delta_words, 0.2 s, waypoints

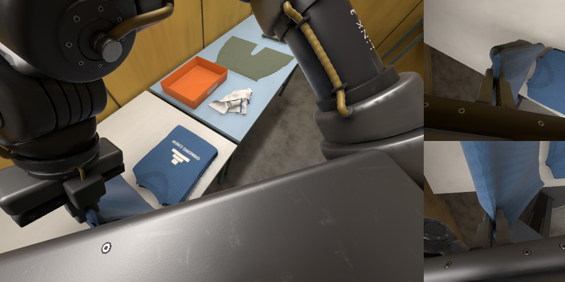R -212 265 17, -29 87 -41, 49 50 71, 7. L -386 265 140, -28 87 -41, 50 50 71, 7. Base. Head -15 60. Camera 1491, 0 87 50, 100 0 0

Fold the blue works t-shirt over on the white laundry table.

R right 1 tipaway 0 close 2 L right 1 tipaway 0 close 3 B500500500
